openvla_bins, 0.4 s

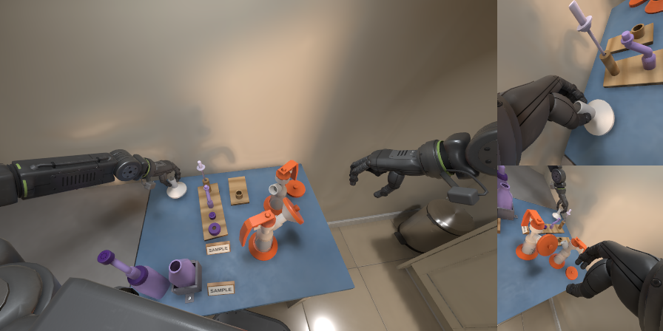R 261 46 434, -6 66 75, -73 -54 42, 39, tips 13 14 105, 20 65 106, 5 65 106, -8 33 55, -18 33 50. L -277 58 718, 1 65 76, -56 63 -54, 17, tips 13 -24 104, 20 -53 105, 5 -54 105, -8 -34 49, -18 -34 44. Base. Camera 658, 0 -65 -76

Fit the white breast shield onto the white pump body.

100 120 145 113 119 174 255 128 115 127 128 141 127 128 142 127 128 128 128 128 128 128 141 107 67 127 153 108 5 128 125 127 128 129 128 128 130 127 128 127 127 128 127 127 128 128 128
